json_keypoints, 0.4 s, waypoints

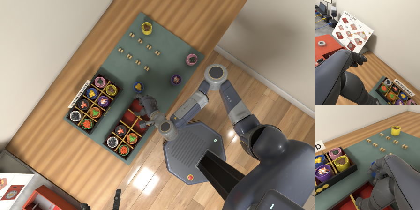R 553 -57 95, 52 37 -77, 58 -81 -1, 40, tips 15 9 124, 15 84 126, 6 43 74, -10 41 64, -22 39 59. L 436 246 412, 66 -45 -60, -53 -84 4, 96, tips 15 12 123, 21 -106 124, 4 -106 125, -13 -107 122, -28 -104 102. Camera 450 -70 1060, 2 -5 -100, -82 -57 1
{"right": {"points": [490.9, -101.7, 187.2, 535.3, -32.4, 94.9, 570.2, -81.0, 94.6], "thumb": [14.9, 8.9, 124.0], "index": [15.0, 84.3, 125.7], "middle": [5.9, 43.2, 73.7], "ring": [-9.9, 41.1, 64.4], "little": [-21.5, 39.2, 59.2]}, "left": {"points": [356.0, 300.1, 483.6, 404.6, 197.2, 414.2, 466.5, 295.1, 409.4], "thumb": [15.0, 12.0, 123.1], "index": [21.1, -105.7, 124.2], "middle": [4.0, -106.2, 125.3], "ring": [-12.6, -106.9, 121.5], "little": [-28.2, -104.4, 102.2]}}

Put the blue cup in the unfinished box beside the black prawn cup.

{"right": {"points": [526.4, -170.2, 171.3, 577.4, -105.8, 78.7, 607.7, -158.0, 78.8], "thumb": [14.9, 9.0, 124.0], "index": [15.0, 84.5, 125.7], "middle": [5.7, 43.2, 73.8], "ring": [-9.9, 40.1, 65.4], "little": [-21.2, 38.7, 59.8]}, "left": {"points": [355.9, 299.3, 483.7, 404.7, 196.5, 414.3, 466.5, 294.5, 409.4]}}
